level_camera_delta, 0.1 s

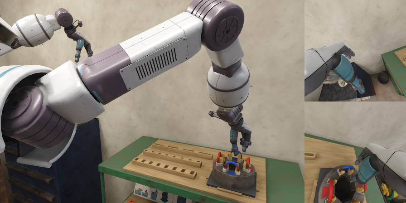R 410 437 907, 2 100 0, 85 -1 53, 23, tips 21 29 153, 22 90 153, 9 54 88. L -414 -10 1265, 0 100 0, -30 0 -95, 119, tips 21 14 152, 30 -130 154, 6 -130 154. Base. Camera 582, -1 20 98, 100 3 0

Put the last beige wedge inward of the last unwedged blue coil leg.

R500478500500500500506t500496500i499501500m500500505 L500500500 B500500500
